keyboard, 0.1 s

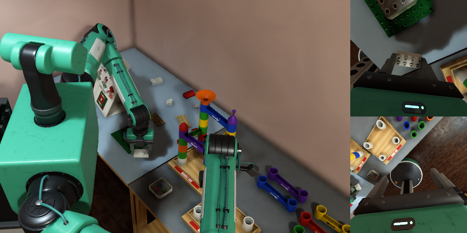R 125 866 645, 0 100 0, 8 0 -100, 110. L -124 1180 1132, 0 100 0, 100 0 0, 62. Base. Camera 1234, 1 65 76, 100 -2 0

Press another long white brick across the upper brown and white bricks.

L> a2 r7 w8 e4 x10
